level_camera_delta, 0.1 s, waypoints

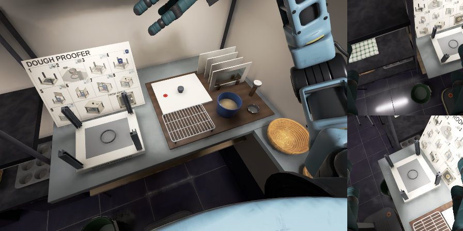R -38 138 355, -83 55 -4, 6 16 98, 112, tips 19 -66 131, 19 66 131, -19 66 131, -19 -66 131. L -530 -2 29, -13 68 72, 99 13 6, 112, tips 19 66 131, 19 -66 131, -19 -66 131, -19 66 131. Base. Head -20 54. Camera 656, 0 81 58, 100 0 0

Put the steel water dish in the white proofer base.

R509517527497505508500 L500500500500500500500 B500500500 E503499
